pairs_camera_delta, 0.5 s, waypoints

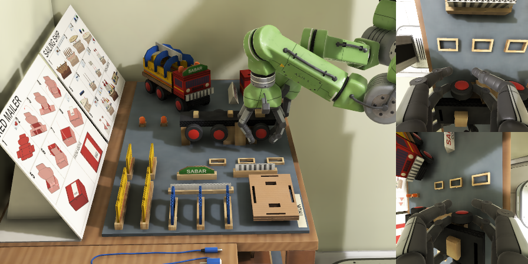R 171 -58 1781, -45 62 64, 88 43 21, 36, tips 18 -26 146, 18 26 146, -18 28 147, -18 -28 147. L 161 7 1680, 3 84 53, -100 2 3, 35, tips 18 26 146, 18 -26 146, -18 -28 147, -18 28 147. Base. Camera 833, -3 -89 -46

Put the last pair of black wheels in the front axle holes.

R: position x=+0 y=+0 z=+0 grip=+21 thumb thumb_x=+0 thumb_y=-10 thumb_z=+0 index index_x=+0 index_y=+10 index_z=+0 middle middle_x=+0 middle_y=-3 middle_z=-3 ring ring_x=+0 ring_y=+4 ring_z=-3 | L: position x=+0 y=+0 z=+0 grip=+22 thumb thumb_x=+0 thumb_y=+10 thumb_z=+0 index index_x=+0 index_y=-11 index_z=+0 middle middle_x=+0 middle_y=+7 middle_z=-3 ring ring_x=+0 ring_y=-7 ring_z=-3 | base forward=+0 left=+0 turn_left=+0.0
